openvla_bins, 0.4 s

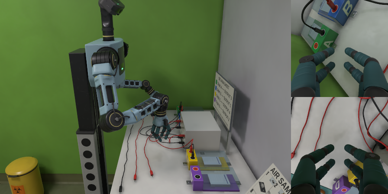R 86 221 1243, 4 94 34, 83 -22 51, 20, tips 19 -19 132, 19 18 131, -19 18 131, -19 -18 131. L 143 66 1777, 68 73 10, -69 68 -27, 21, tips 19 19 131, 19 -18 131, -19 -18 131, -19 18 132. Base. Camera 763, -2 -94 -34

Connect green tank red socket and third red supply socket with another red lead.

121 145 102 130 166 143 47 128 128 128 128 128 128 128 128 128 128 128 128 113 126 136 157 135 175 47 128 128 128 128 128 128 128 128 128 128 128 128 128 128 128
